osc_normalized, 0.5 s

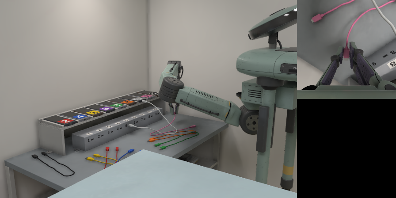R 729 -104 77, 1 -1 -100, 61 80 0, 15. Base. Camera -376 1259 570, 67 -70 -23, -73 -69 -2

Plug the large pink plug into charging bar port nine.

[0.159, 0.037, -0.016, 0.000, -0.010, 0.550, 1.00, 0.000, 0.000, 0.000]
